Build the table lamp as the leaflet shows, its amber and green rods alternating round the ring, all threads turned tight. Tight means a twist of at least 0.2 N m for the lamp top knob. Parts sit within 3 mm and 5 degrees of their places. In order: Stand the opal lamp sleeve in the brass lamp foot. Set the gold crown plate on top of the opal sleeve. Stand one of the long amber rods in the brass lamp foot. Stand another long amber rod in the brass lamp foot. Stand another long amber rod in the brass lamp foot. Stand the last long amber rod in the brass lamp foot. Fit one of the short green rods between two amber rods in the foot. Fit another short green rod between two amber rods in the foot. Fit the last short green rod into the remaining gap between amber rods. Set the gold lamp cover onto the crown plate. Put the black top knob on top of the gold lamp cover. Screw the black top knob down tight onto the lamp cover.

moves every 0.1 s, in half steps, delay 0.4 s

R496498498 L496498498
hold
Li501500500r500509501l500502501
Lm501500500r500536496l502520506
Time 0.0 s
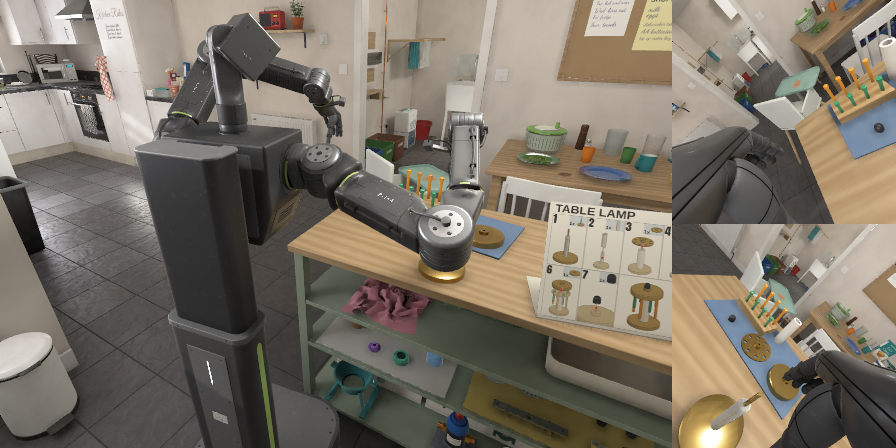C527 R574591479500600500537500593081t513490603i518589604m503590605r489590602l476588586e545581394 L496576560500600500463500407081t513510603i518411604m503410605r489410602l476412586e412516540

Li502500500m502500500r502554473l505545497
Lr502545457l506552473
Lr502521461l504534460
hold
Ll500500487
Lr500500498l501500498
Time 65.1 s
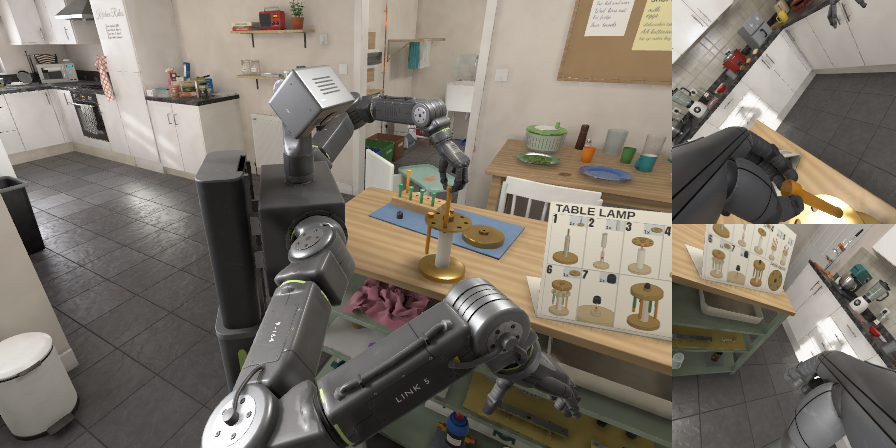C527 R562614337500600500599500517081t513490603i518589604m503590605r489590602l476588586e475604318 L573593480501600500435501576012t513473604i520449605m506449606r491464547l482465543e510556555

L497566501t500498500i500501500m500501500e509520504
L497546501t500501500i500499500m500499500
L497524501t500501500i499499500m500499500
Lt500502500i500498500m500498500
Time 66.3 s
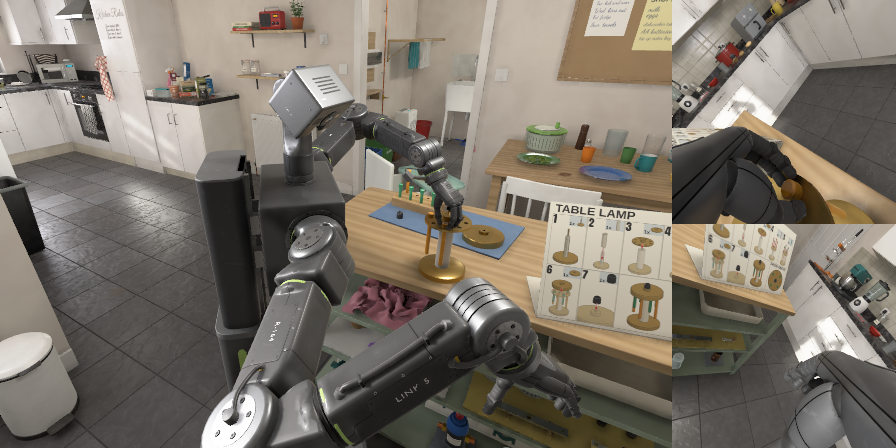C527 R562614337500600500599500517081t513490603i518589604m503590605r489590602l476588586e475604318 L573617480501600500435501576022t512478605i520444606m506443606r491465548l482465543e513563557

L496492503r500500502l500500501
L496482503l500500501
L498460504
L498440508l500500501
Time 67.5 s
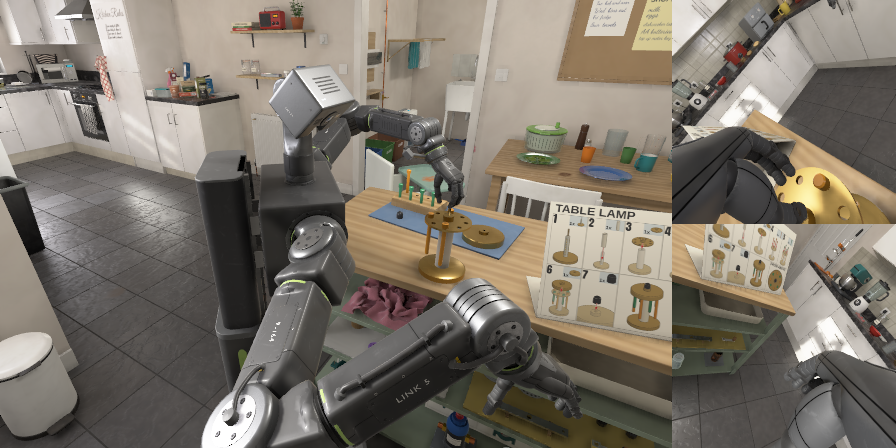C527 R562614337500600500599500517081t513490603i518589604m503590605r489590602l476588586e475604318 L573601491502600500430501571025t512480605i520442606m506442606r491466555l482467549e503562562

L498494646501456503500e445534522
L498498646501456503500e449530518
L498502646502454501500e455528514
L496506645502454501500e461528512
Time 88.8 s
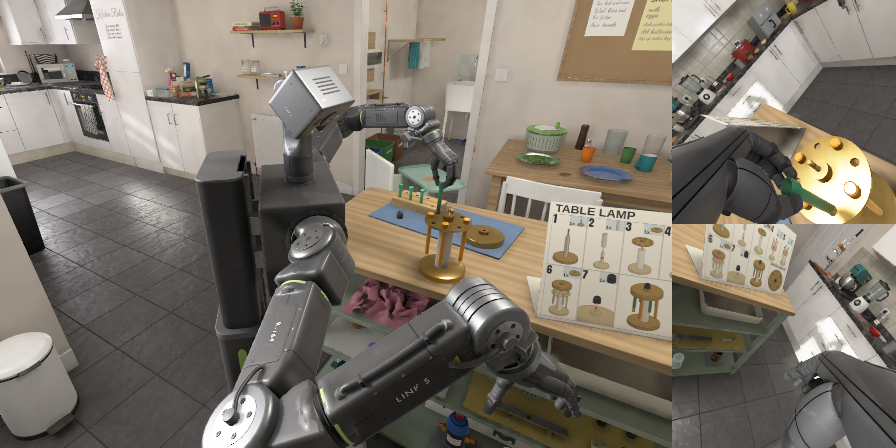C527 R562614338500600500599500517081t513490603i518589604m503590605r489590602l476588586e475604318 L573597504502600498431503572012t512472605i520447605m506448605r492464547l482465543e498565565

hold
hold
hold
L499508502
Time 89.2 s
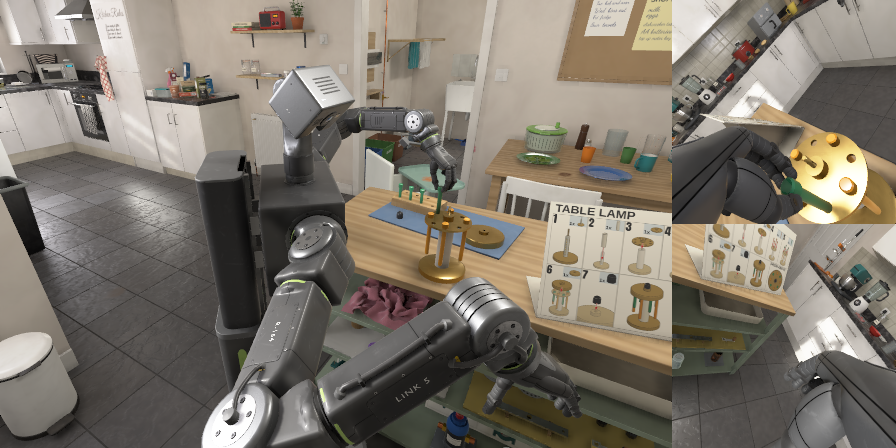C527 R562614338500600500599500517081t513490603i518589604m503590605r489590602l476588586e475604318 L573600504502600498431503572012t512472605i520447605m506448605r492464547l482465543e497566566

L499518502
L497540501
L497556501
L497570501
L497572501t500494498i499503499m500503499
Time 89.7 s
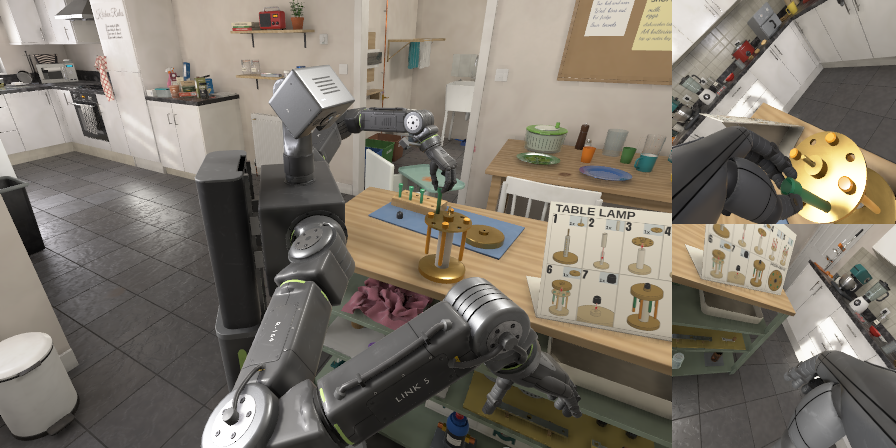C527 R562614337500600500599500517081t513490603i518589604m503590605r489590602l476588586e475604318 L573601504502600498431503572012t512472605i520447605m506448605r492464547l482465543e497567566

L497560501t500498500i500501500m500501500e500514504
L497540501t500501500i500499500m500499500
L497522501t500501500i500498500m500499500
Lt500502500i500498500m500498500
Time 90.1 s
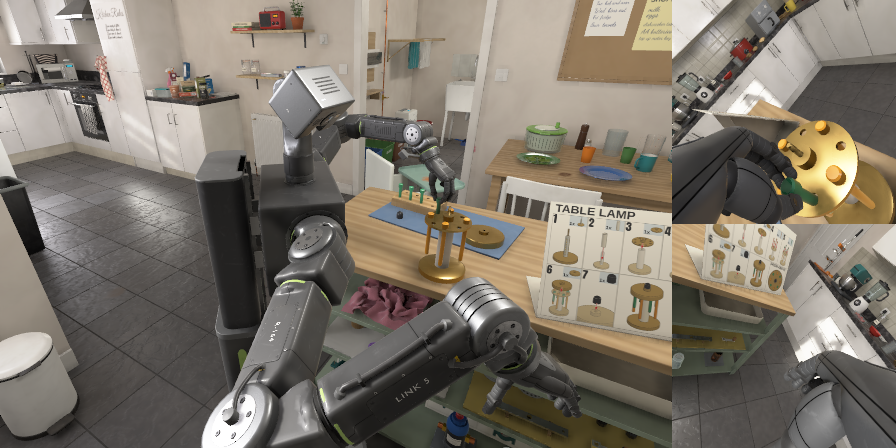C527 R562614338500600500599500517081t513490603i518589604m503590605r489590602l476588586e475604318 L573610504502600498431503572012t512472605i520447605m506448605r492464547l482465543e498570567

Lt500502500i500497500m500497500
Lt500502500i500498500
Lt500502500i500500499m500499500
Li500502500
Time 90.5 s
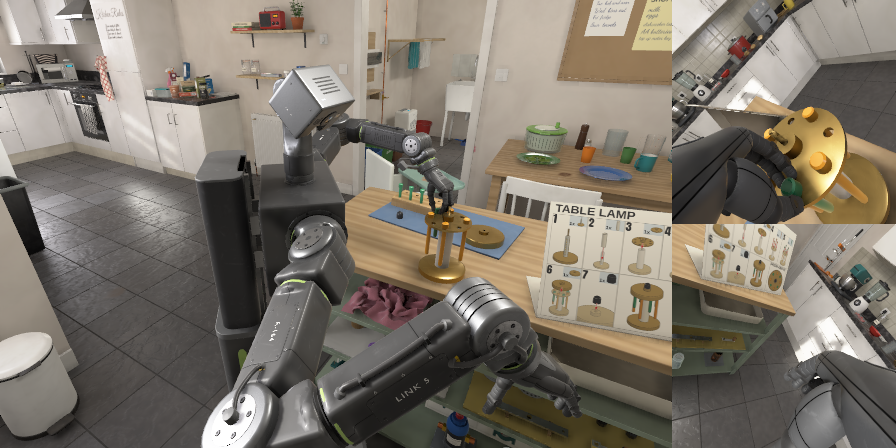C527 R562614338500600500599500517081t513490603i518589604m503590605r489590602l476588586e475604318 L573617504502600498431503572015t512473605i520446605m506446605r492464547l482465543e498572567

L498494499
L498484499
L497468501t500502500r500501501l500500501
L497450505i500499500r500503503l500501503
L498444521501498498500t501503500i500497500m500498500r500501504
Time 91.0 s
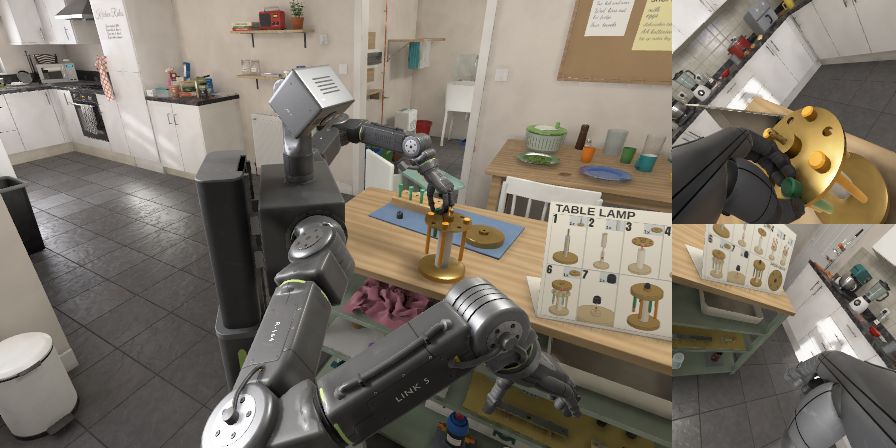C527 R562614338500600500599500517081t513490603i518589604m503590605r489590602l476588586e475604318 L573617504502600498431503572019t512476605i520445605m506444605r492464547l482465543e498572567

L501448547501494498500r500501503l500501505
L506460579500486500500i500497500r500500505
L509474609500478500500e460512514
L511486628499470502500r500500504l501501502
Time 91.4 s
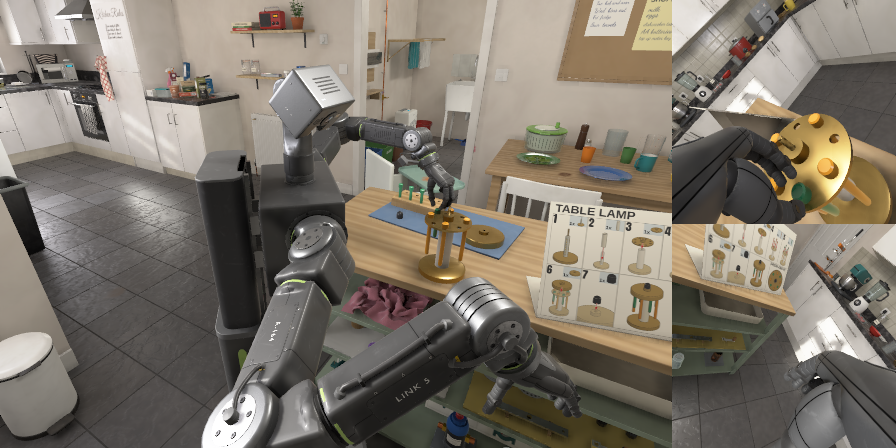C527 R562614338500600500599500517081t513490603i518589604m503590605r489590602l476588586e475604318 L573612504502600498431503572020t512477605i520445605m506444605r492466549l482466545e497571567

L511496639502464501500l500500501
L512506641502462501500l500500501
L513512642504460502500
L513518642503460504500
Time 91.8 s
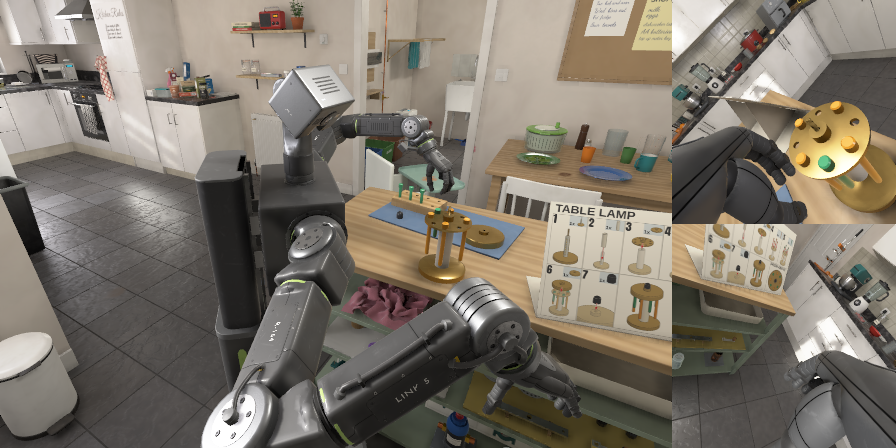C527 R562614337500600500599500517081t513490603i518589604m503590605r489590602l476588586e475604318 L575606518503600498425504566025t513479605i520442605m506442605r492466554l482467549e493572569

L513522642502460501500e482512505
L512528641502460501500
L510532640502458501500
L511536639504458502500
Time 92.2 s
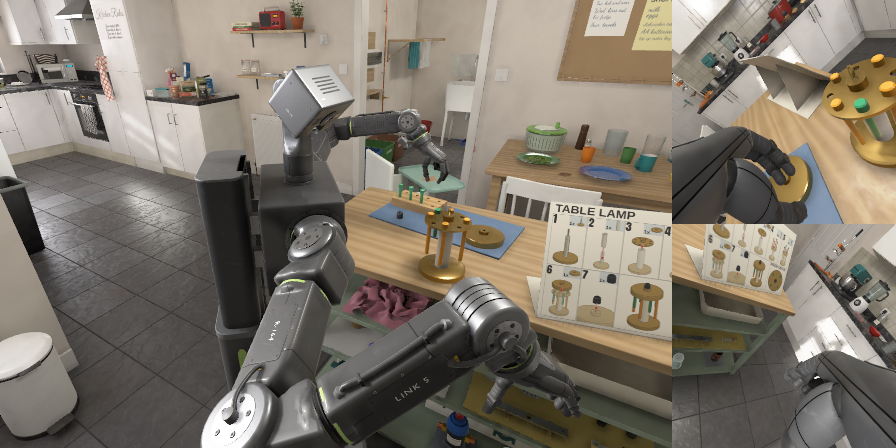C527 R562614338500600500599500517081t513490603i518589604m503590605r489590602l476588586e475604318 L577607542502600498412503548025t513479605i520442605m506442605r492466555l482467550e486576571

L512542637504460502500
L513550633504460502500
L511558628502462501500
L509564613502468501500e529504494
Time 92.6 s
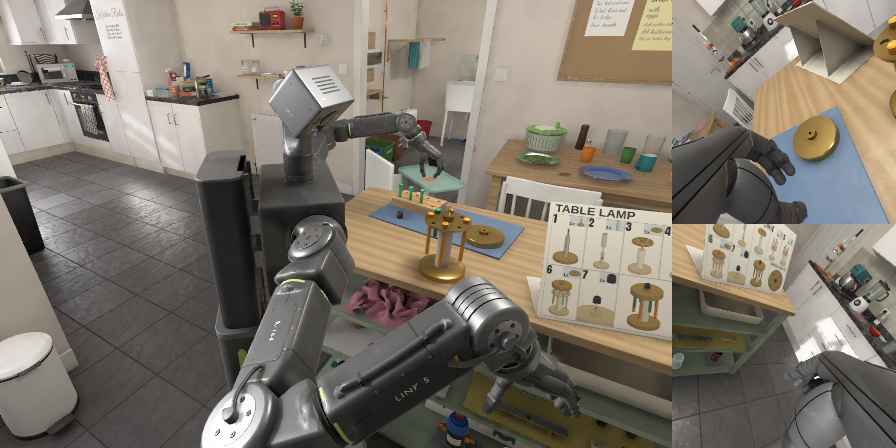C527 R562614338500600500599500517081t513490603i518589604m503590605r489590602l476588586e475604318 L580612568501600498403501523025t513479605i520442605m506442605r492466555l482467550e484579572

L507570592503476499500
L505564563504484500500
L502552537
L501534516
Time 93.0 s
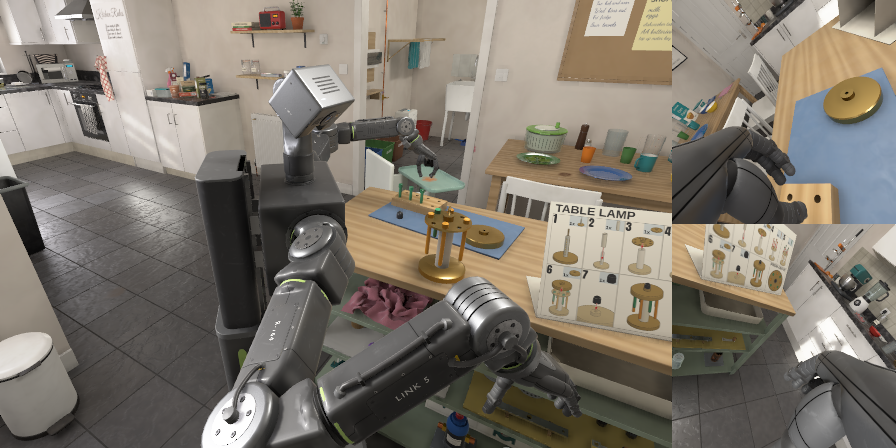C527 R562614338500600500599500517081t513490603i518589604m503590605r489590602l476588586e475604318 L582620587500600498400500504025t513479605i520442605m506442605r492466555l482467550e487580571

L498518504
L498506499
hold
hold
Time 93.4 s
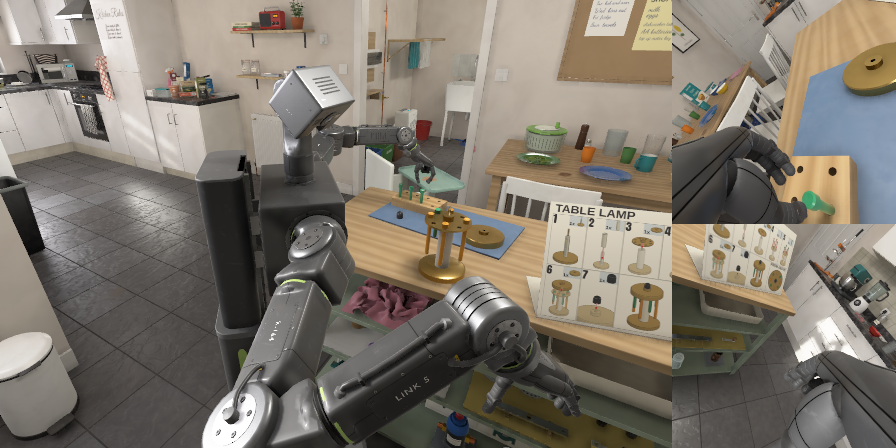C527 R562614338500600500599500517081t513490603i518589604m503590605r489590602l476588586e475604318 L583631598500600500400500495025t513479605i520442605m506442605r492466555l482467550e491582571

hold
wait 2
L499498497
hold
hold
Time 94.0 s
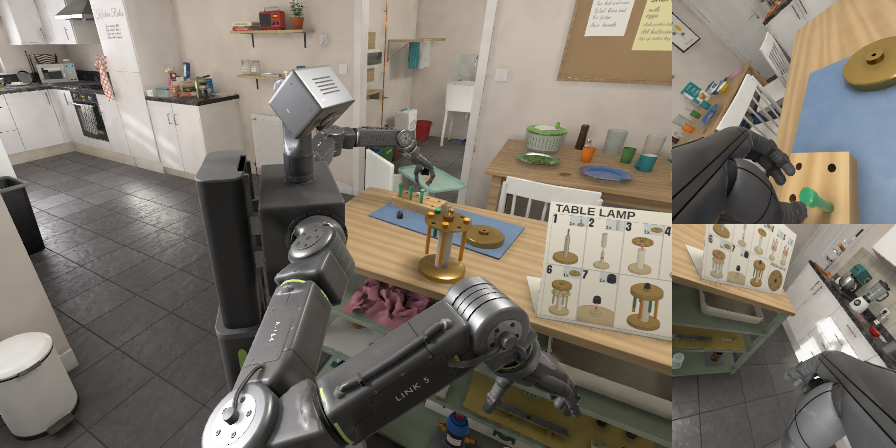C527 R562614338500600500599500517081t513490603i518589604m503590605r489590602l476588586e475604318 L583632598500600500400500495025t513479605i520442605m506442605r492466555l482467550e491582571

hold
L500506500
L500514500
L500528500
L498536499t500496500i500502500m500503500
L498536499t500494500i500504500m500505500
L498528499
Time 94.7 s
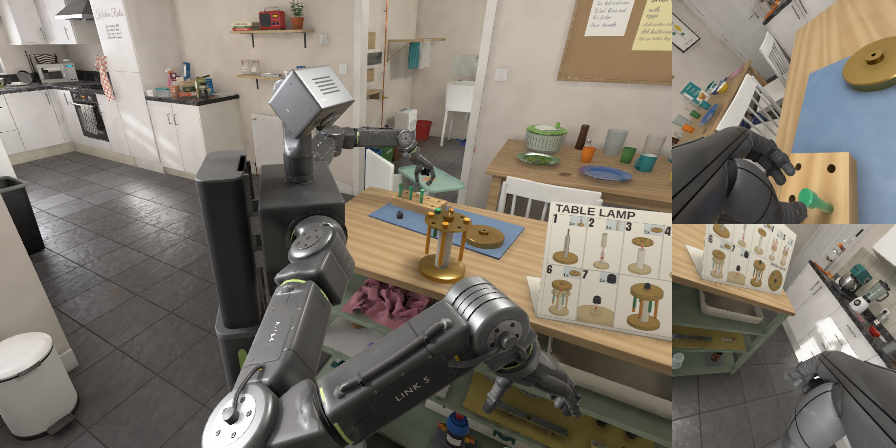C527 R562614338500600500599500517081t513490603i518589604m503590605r489590602l476588586e475604318 L583633598500600500400500495025t513479605i520442605m506442605r492466555l482467550e492582571

L498516499t500495500i500504500m500505500
Lt500495500i500504500m500505500
Lt500498500i500504500m500505500
Lt500498499i499500500m500501499
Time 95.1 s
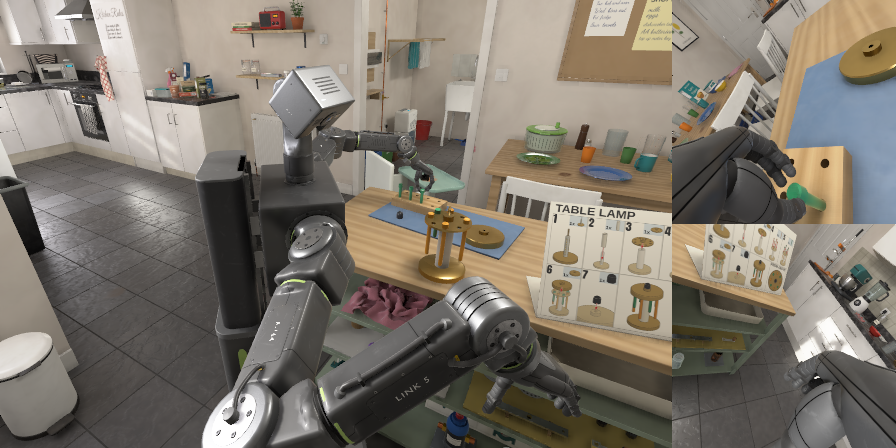C527 R562614338500600500599500517081t513490603i518589604m503590605r489590602l476588586e475604318 L583639598500600500400500495016t513474605i520445605m506446605r492466555l482467550e492584571

Lt500492497i499501499m499502498r500500499l501500499
Lt501487496i499503499m499503498r500500497l501500498
L500490500t501489497
L498476499m500505498l500500498
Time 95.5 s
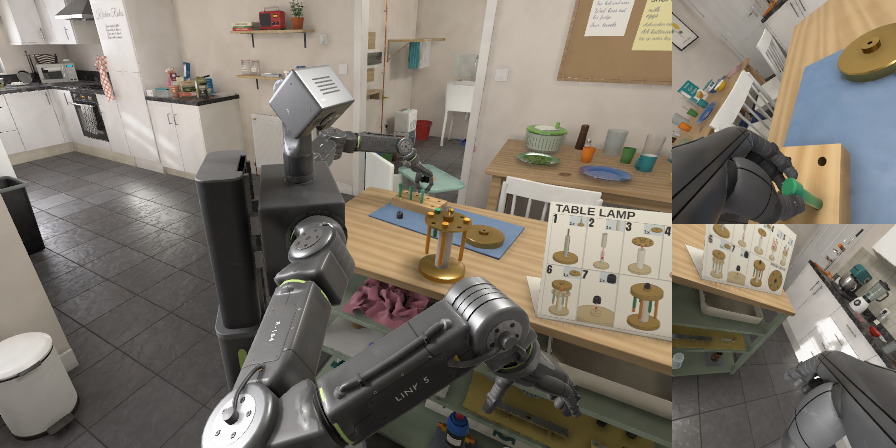C527 R562614338500600500599500517081t513490603i518589604m503590605r489590602l476588586e475604318 L583639598500600500400500495013t513474605i520447605m506449606r492466555l482467550e492584571

L498452499t501491497i499505498r500500498l500500498
L497430496r500500498
L495412482500504500500e489472499
L492402465500508500500t500494498i500503499m500504499r500500498l500500498e487466500
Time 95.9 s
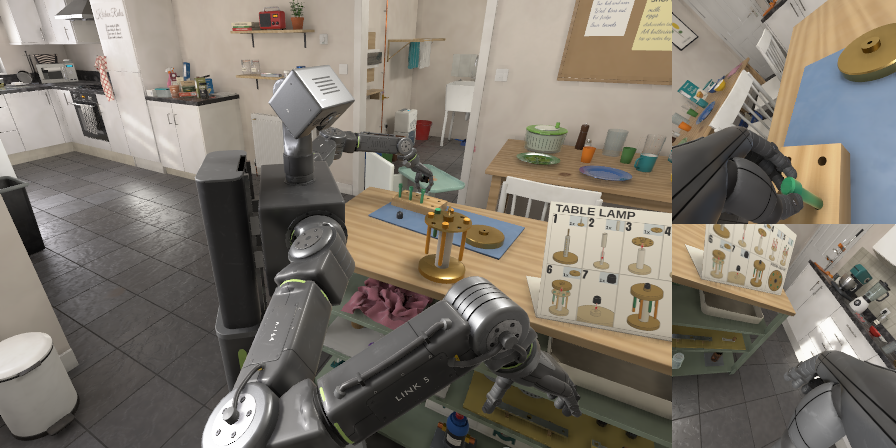C527 R562614338500600500599500517081t513490603i518589604m503590605r489590602l476588586e475604318 L583638598500600500400500495012t513471604i520446605m505448605r492466553l482467548e492584571

L490402438500518500500r500500498e478472500
L486406413500528500500t500492498
L483414394500536500500i499504499r499499498l500499499
L480422381499542502500t500491497m500505498l500499499
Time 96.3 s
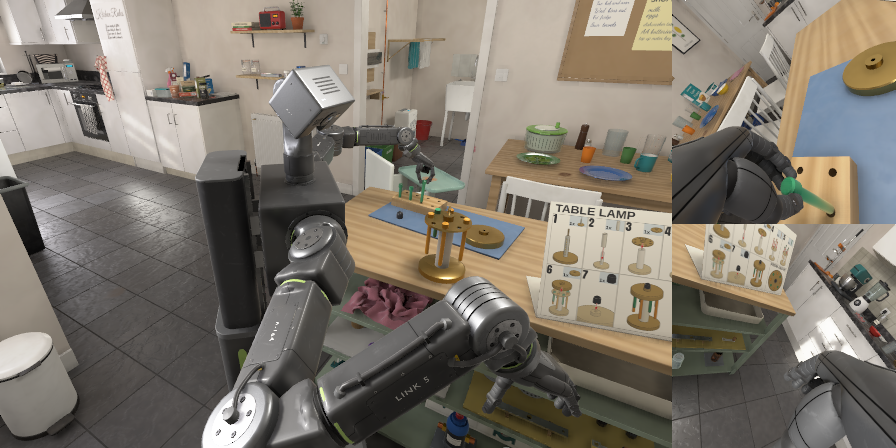C527 R562614338500600500599500517081t513490603i518589604m503590605r489590602l476588586e475604318 L583627596500600500400500496012t513472604i520447605m505448605r492466551l482467547e491582571

L478430376499544502500l500499499
L480436372497546501500r500499499l500499499
L479442370497546501500l500499499e502480496
L478446367497546501500e507476495
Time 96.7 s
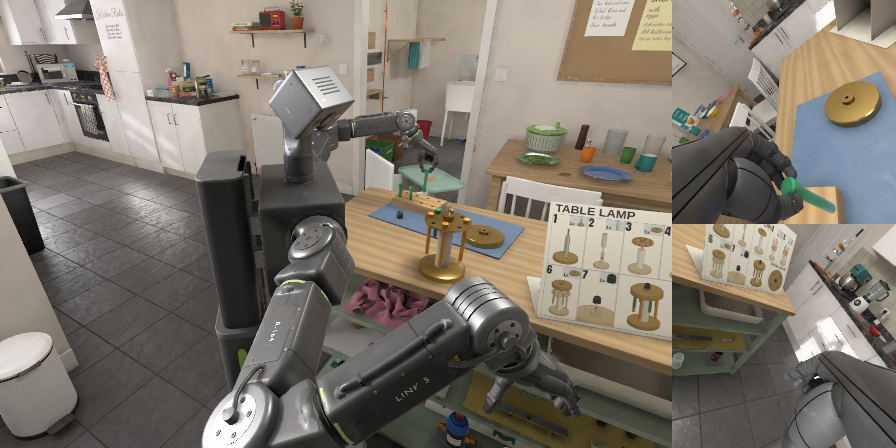C527 R562614338500600500599500517081t513490603i518589604m503590605r489590602l476588586e475604318 L581611579500600501401500515012t513472604i520447605m505448605r491465548l482466544e486578571

L477452364499546502500e512474493
L478456363499546502500e518474491
L478460363497546501500e526472488
L479462361497548501500e531470486
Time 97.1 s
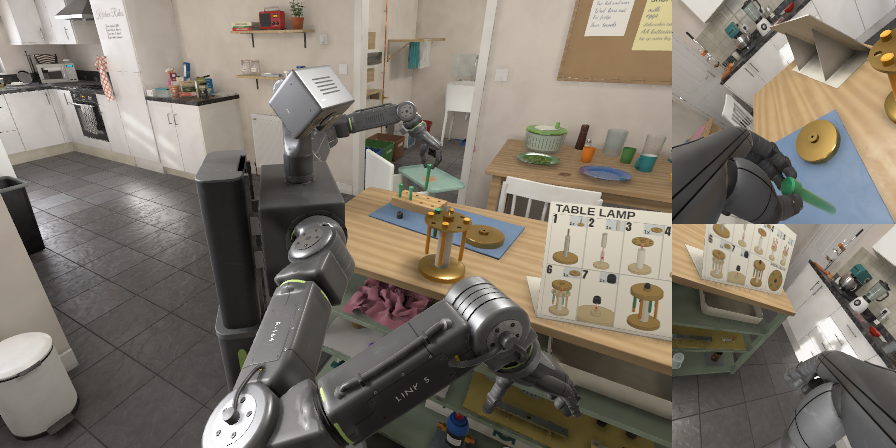C527 R562614338500600500599500517081t513490603i518589604m503590605r489590602l476588586e475604318 L577600558500600501408500540012t513472604i520447605m505448605r492465548l482465543e485575571

L479466361497548501500e537468483
L477472360497546501500e541466480
L477476360497546501500
L476482357497546501500
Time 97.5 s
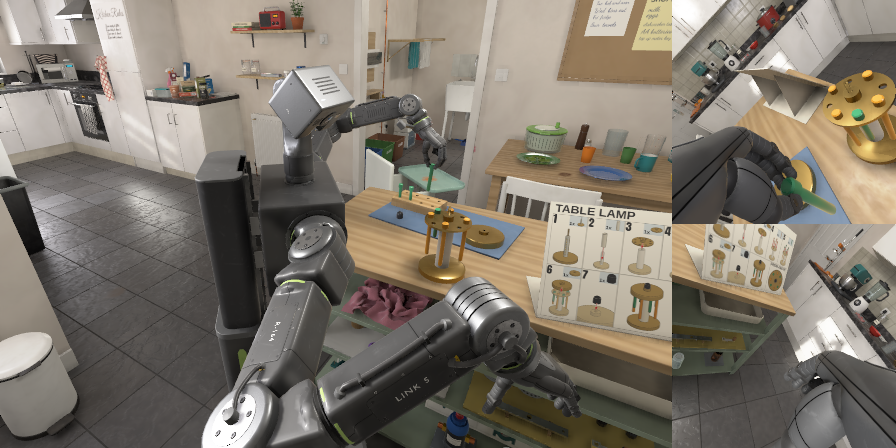C527 R562614338500600500599500517081t513490603i518589604m503590605r489590602l476588586e475604318 L574593535500600501422500563012t513472604i520447605m505448605r492465548l481465543e489570569

L477492360497544501500
L477502364497538501500e557470465
L480518381497528501500e548476470
L482530405497520501500e538484476
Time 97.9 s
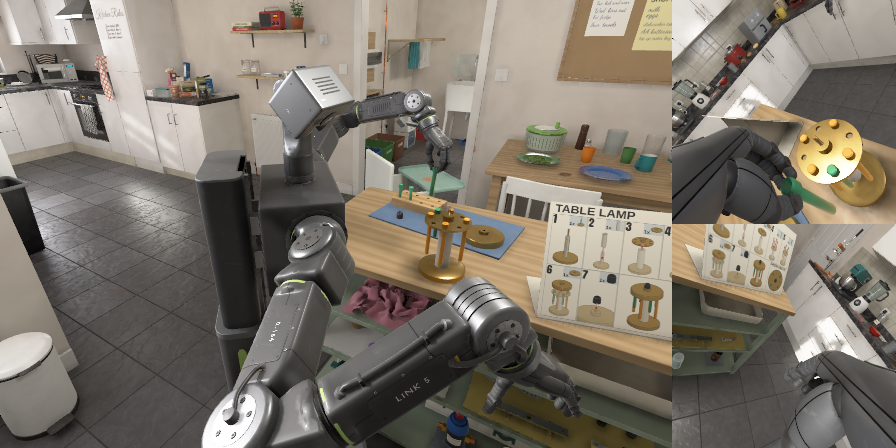C527 R562614338500600500599500517081t513490603i518589604m503590605r489590602l476588586e475604318 L571589514500600501439499579012t513472604i520447605m505448605r492465548l481465543e494566566

L488536438
L492534470
L496524489
hold
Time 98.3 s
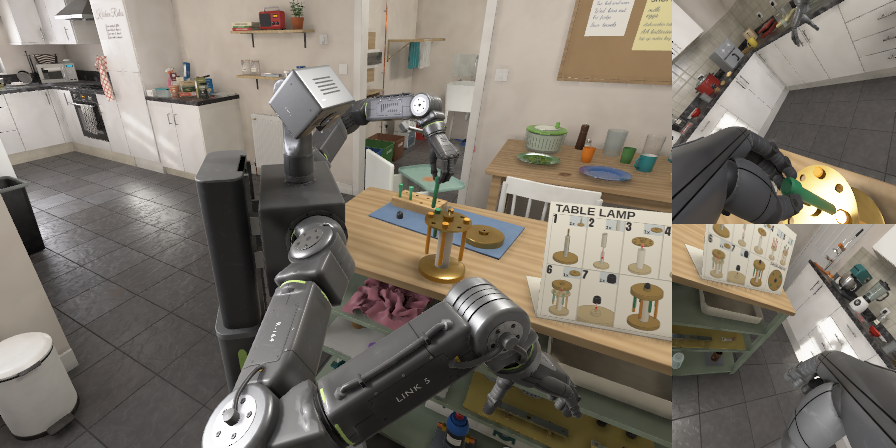C527 R562614337500600500599500517081t513490603i518589604m503590605r489590602l476588586e475604318 L567591491500600501457499590012t513472604i520447605m505448605r492465548l481465543e504560560

hold
hold
hold
hold
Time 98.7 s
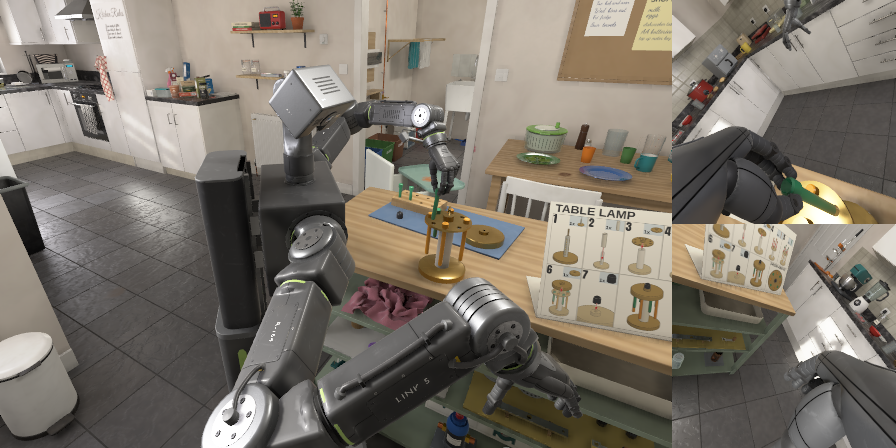C527 R562614338500600500599500517081t513490603i518589604m503590605r489590602l476588586e475604318 L567595487499600500459500591012t513472604i520447605m505448605r492465548l481465543e506561559

hold
L496500503
hold
L496500503
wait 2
L498502504499500497500
L498506504497500496500
L498510504496500494500
L499514502495500493500
L499518502
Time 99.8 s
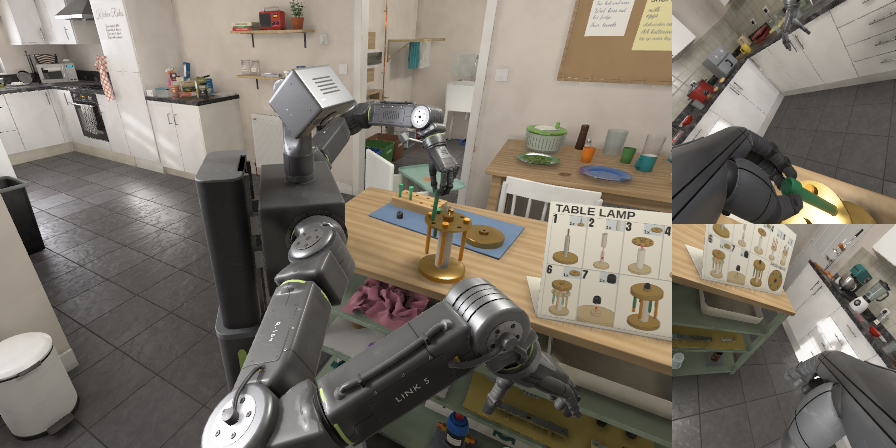C527 R562614337500600500599500517081t513490603i518589604m503590605r489590602l476588586e475604318 L567596487500600500459500591012t513472604i520447605m505448605r492465548l481465543e506561560

L499520502
L497518501
L497516501
L497510501
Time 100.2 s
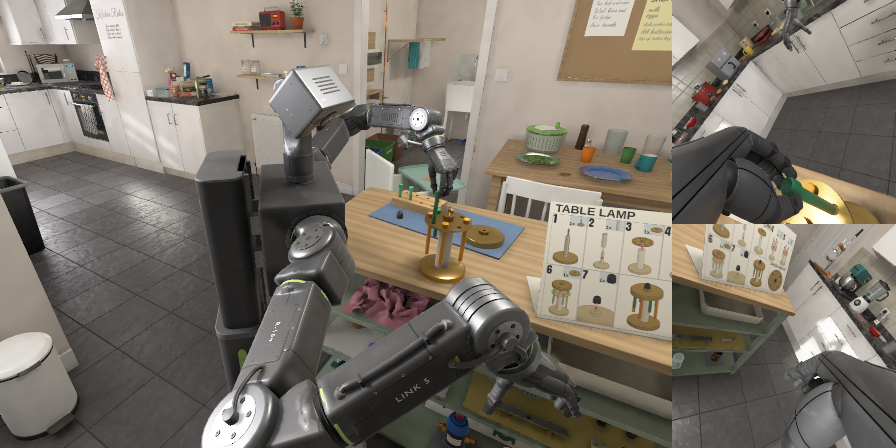C527 R562614337500600500599500517081t513490603i518589604m503590605r489590602l476588586e475604318 L567598487503600498459503591012t513472604i520447605m505448605r492465548l481465543e505563561

L497506501
Lt501492498m499506497r500499499
hold
hold
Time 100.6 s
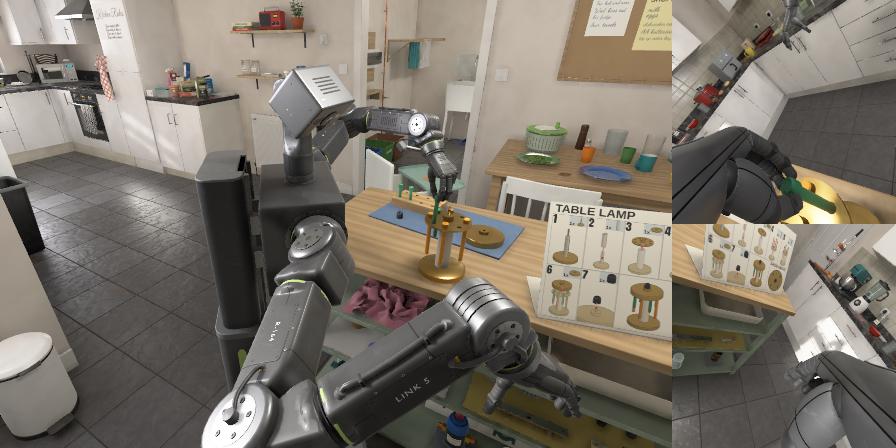C527 R562614337500600500599500517081t513490603i518589604m503590605r489590602l476588586e475604318 L567600487503600497459504591012t513472604i520447605m505448605r492465548l481465543e505564562

L497506501
L497518501
L497538501
L499556502e502516505
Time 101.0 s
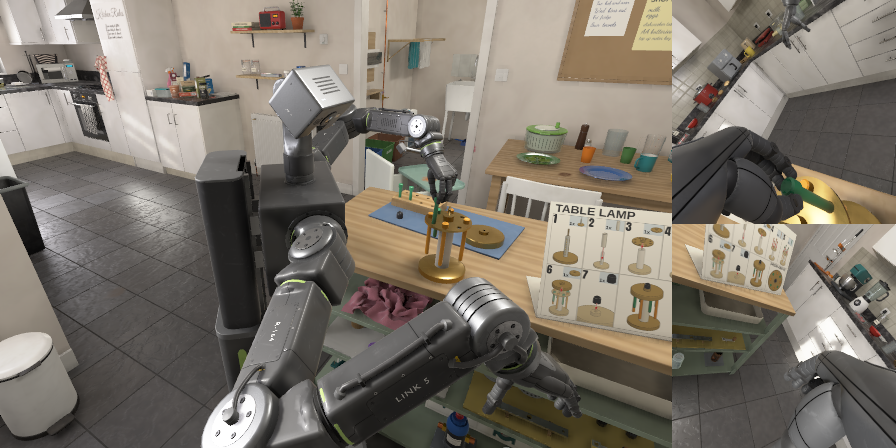C527 R562614337500600500599500517081t513490603i518589604m503590605r489590602l476588586e475604318 L567601487503600497459504591012t513472604i520447605m505449605r492464547l481465543e505564562

L499568502e502518505
L497570501t500494499m500504499
L497558501t500498500i500501500m500501500
L497540501t500501500i500499500m500499500
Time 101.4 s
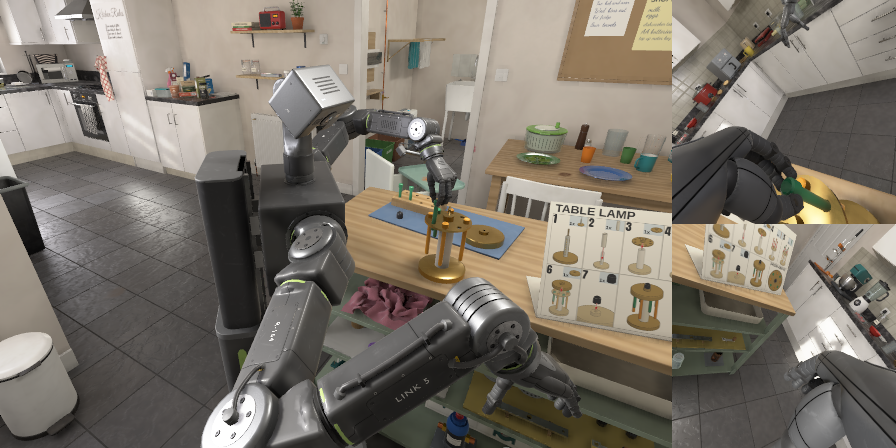C527 R562614337500600500599500517081t513490603i518589604m503590605r489590602l476588586e475604318 L567605487503600497459504591012t513472604i520447605m504449605r492464547l481465543e505566562

L497522501i500498500m500498500
Lt500502500i500498500m500498500
Lt500503500i500498500m500497500
Li500498500
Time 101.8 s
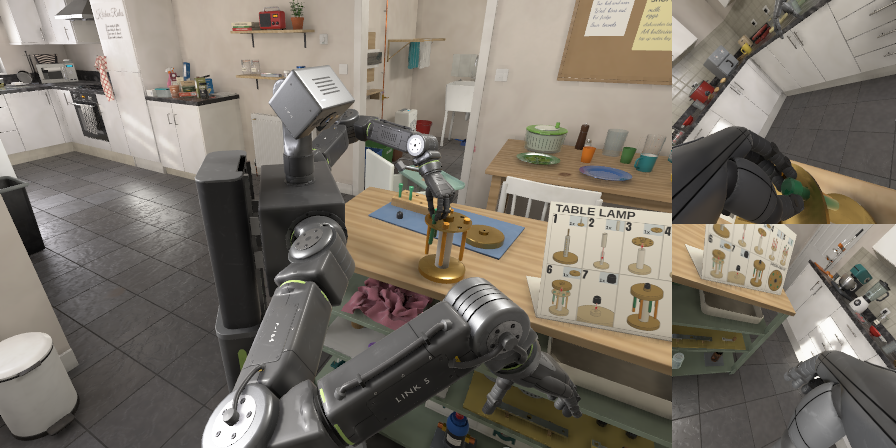C527 R562614337500600500599500517081t513490603i518589604m503590605r489590602l476588586e475604318 L567616487503600497459504591013t513473605i520447605m504449605r492464547l481465543e506569563

Lt500504500i500499500m500497500
Li500501500m500496500
L497498501t500505501i500502500
L497488501m500496501
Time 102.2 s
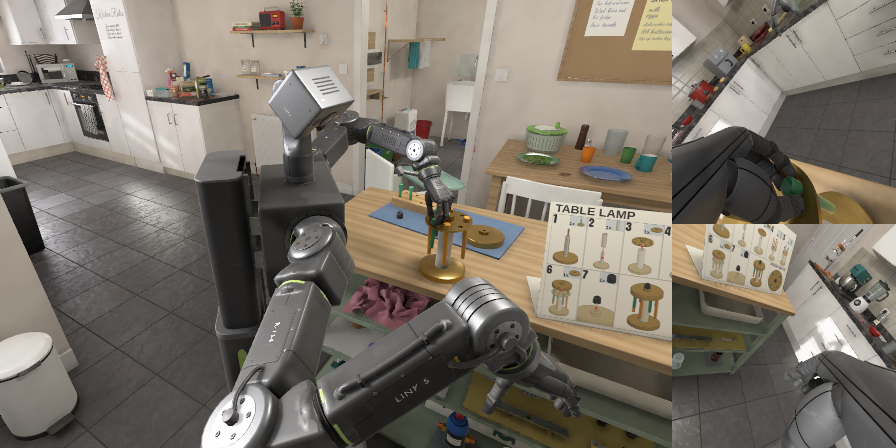C527 R562614337500600500599500517081t513490603i518589604m503590605r489590602l476588586e475604318 L567618487504600497459504591014t513473604i520444605m504448605r492464547l481465543e506570563

L499468502t499505501m500496502
L498446504
L498430517500498500500t500503500i500498500m500497500
L499426539500494500500i500497500m500498500r500500501l500500501e471484508
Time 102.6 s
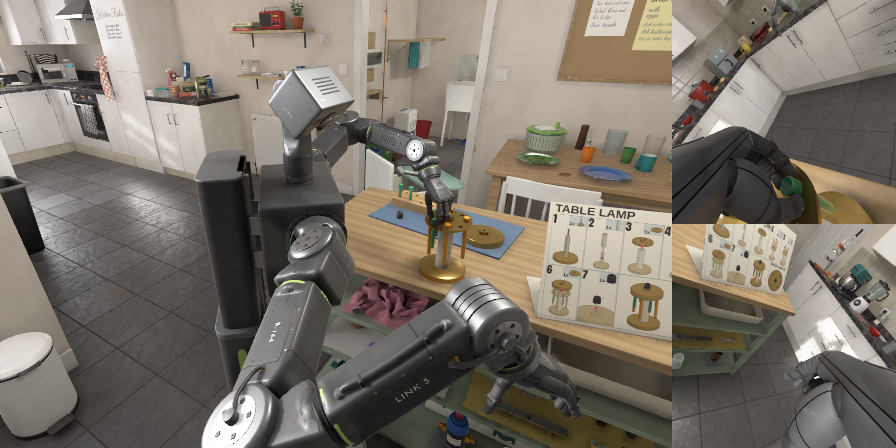C527 R562614338500600500599500517081t513490603i518589604m503590605r489590602l476588586e475604318 L567618487503600497459504591016t513474604i520445605m504447604r492464547l481465543e506570563

L501434572500488500500t500501500m501499500r500502505l501502503e456494517
L503450604500478500500r500501504l501503504e441508525
L504468629502470501500r500502506l501502504e432520529
L504484642502464501500l500500503
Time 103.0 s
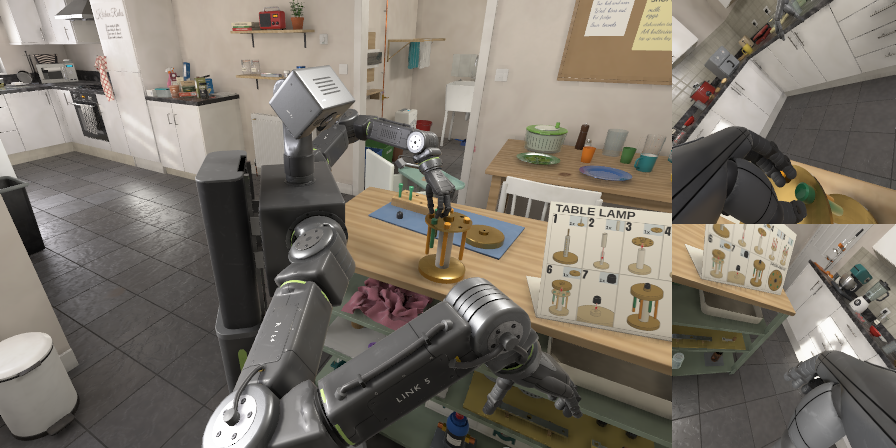C527 R562614337500600500599500517081t513490603i518589604m503590605r489590602l476588586e475604318 L567609489503600497459504591023t513479605i520445605m504443605r492464547l481465543e504568563

L505494645501462503500r500501504l500500502
L505504647501460503500r500500502
L505510645503458504500l500500501
L504516644504458502500l500500501
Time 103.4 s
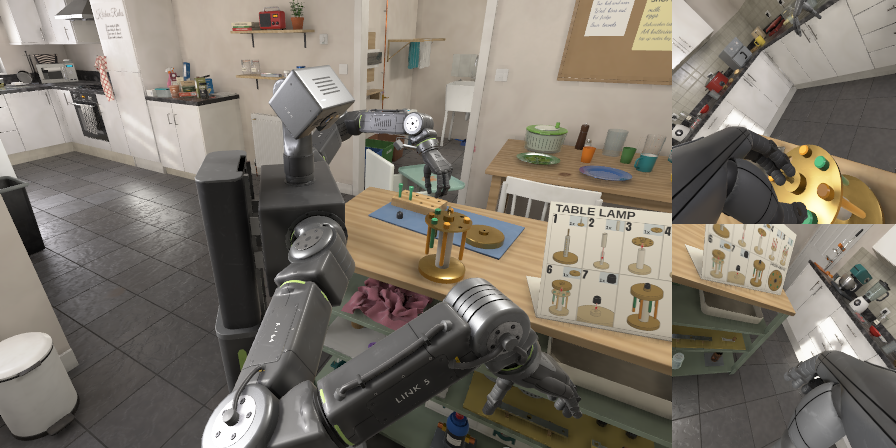C527 R562614337500600500599500517081t513490603i518589604m503590605r489590602l476588586e475604318 L568601506504600497447504585025t513480605i520442605m505442605r492466552l482467548e493570568

L504520644504458502500
L504524644504458502500e465524508
L505528645503458504500e473518505
L505532645502458501500e479512503
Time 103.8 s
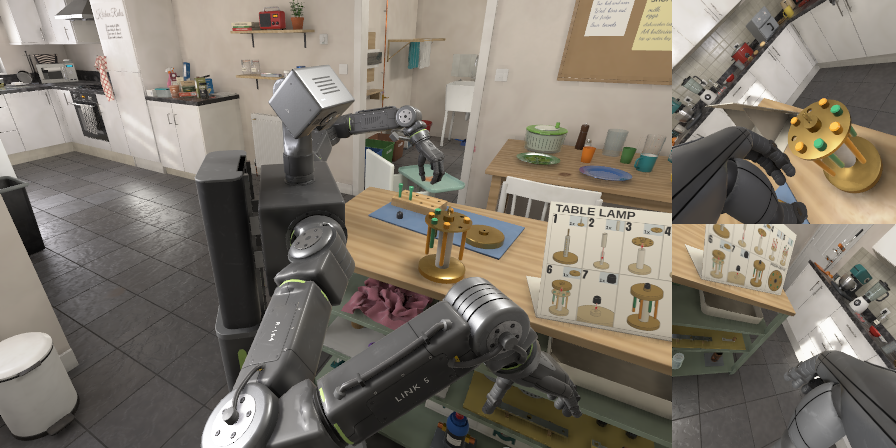C527 R562614338500600500599500517081t513490603i518589604m503590605r489590602l476588586e475604318 L570601530503600498429504570025t513480605i520442605m505442605r492466555l482467549e484577571

L504536642502458501500
L504538642502458501500
L504544639503456504500
L504548638504456502500
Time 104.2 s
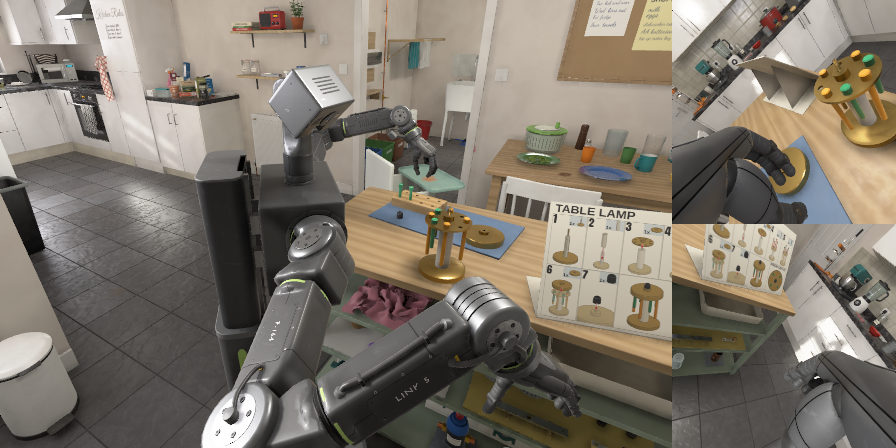C527 R562614338500600500599500517081t513490603i518589604m503590605r489590602l476588586e475604318 L570605551502600499416502554025t513480605i520442605m505442605r492466555l482467550e480580572

L503556635504458502500
L505562631502462501500
L503566617502470501500
L502570597502478501500
